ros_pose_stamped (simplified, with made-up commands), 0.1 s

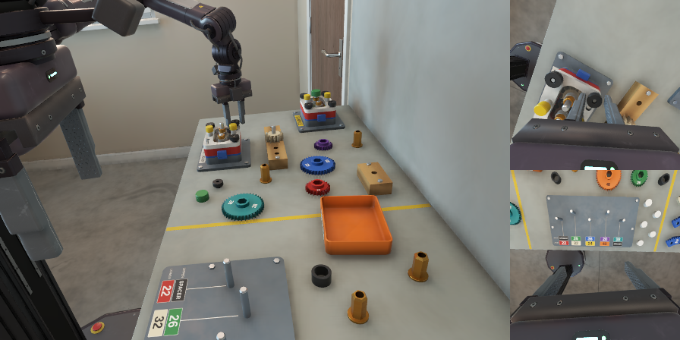R 340 -437 314, 0 0 -100, 0 -100 0, 110. L 526 290 87, 0 0 -100, 95 31 0, 34. Base. Camera 483 -712 470, 8 87 -49, 99 -14 -9
right_pose: {position: {x: 0.3397, y: -0.4367, z: 0.3136}, orientation: {x: -1.000, y: 0.000, z: 0.001, w: 0.000}}
right_gripper: {position: 0.1100}
left_pose: {position: {x: 0.5258, y: 0.2899, z: 0.0866}, orientation: {x: -0.588, y: -0.809, z: 0.001, w: 0.002}}
left_gripper: {position: 0.0343}
base: {forward: 0.0000, left: 0.0000, turn_left: 0.000}

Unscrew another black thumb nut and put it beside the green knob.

right_pose: {position: {x: 0.3397, y: -0.4368, z: 0.3135}, orientation: {x: -1.000, y: 0.000, z: 0.001, w: 0.000}}
left_pose: {position: {x: 0.5253, y: 0.2909, z: 0.0860}, orientation: {x: -0.629, y: -0.777, z: 0.001, w: 0.002}}
left_gripper: {position: 0.0173}
base: {forward: 0.0000, left: -0.0001, turn_left: 0.000}
